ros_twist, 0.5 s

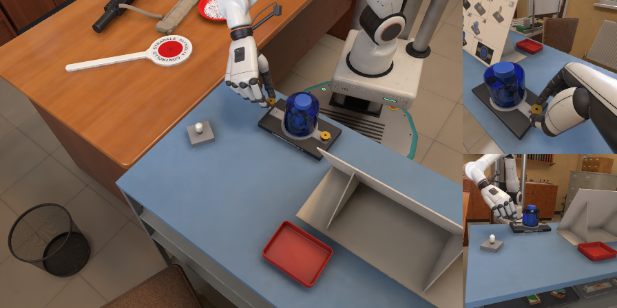R 497 -244 72, -1 47 -88, 100 8 3, 9, tips 21 45 176, 22 87 178, 9 64 90, -15 61 79, -31 60 72. Base. Camera 1239 -5 926, -50 -26 -82, -39 92 -5

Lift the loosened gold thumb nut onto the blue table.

twist: {linear: {x: -0.028, y: -0.079, z: -0.086}, angular: {x: 0.00, y: 0.01, z: -0.44}}
gripper: {position: 0.000}
thumb: {thumb_x: 0.000, thumb_y: 0.000, thumb_z: 0.000}
index: {index_x: 0.000, index_y: 0.000, index_z: 0.000}
middle: {middle_x: 0.000, middle_y: 0.000, middle_z: 0.000}
ring: {ring_x: 0.000, ring_y: 0.000, ring_z: 0.000}
little: {little_x: 0.000, little_y: 0.000, little_z: 0.000}
cmd_vel: {linear: {x: 0.000, y: 0.000}, angular: {z: 0.000}}
